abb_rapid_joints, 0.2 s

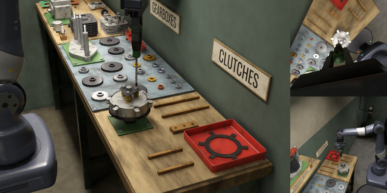R joints -13 19 78 0 84 47, 468 95 308, -1 0 -100, -56 -83 1, 31. Torso joints 478. Base. Camera 83 -880 715, 33 79 -51, 92 -39 0
MoveAbsJ [-12.9,18.9,77.6,0.1,84.0,46.7], vmax, fine, tool0;
g_MoveTo 31.0;
Set_torso [478.1];
Set_base [0.0,0.0,0.0];

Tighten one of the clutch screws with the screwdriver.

MoveAbsJ [-13.3,19.2,77.2,-0.1,84.3,17.9], vmax, fine, tool0;
g_MoveTo 21.3;
